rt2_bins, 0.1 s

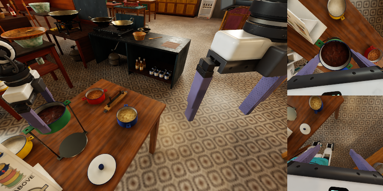R 311 -206 1144, 0 0 -100, 0 -100 0, 128. L 494 313 982, 0 0 -100, 98 20 0, 122. Base. Camera 153 -11 1359, 73 -10 -68, -13 -99 0

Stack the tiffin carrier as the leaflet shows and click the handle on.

0 128 128 128 128 128 128 0 128 128 122 128 128 128 56 128 128 128
